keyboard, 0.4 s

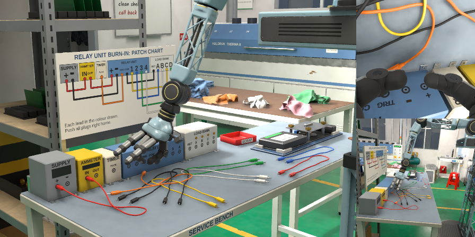R -125 508 1624, -42 91 -3, -61 -31 -73, 22, tips 0 -24 158, 30 124 157, 0 21 160, -30 125 157. Base. Camera 571, 0 21 98, 100 1 0

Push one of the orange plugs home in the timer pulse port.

> a9 f2 s18 i6 e3 l5
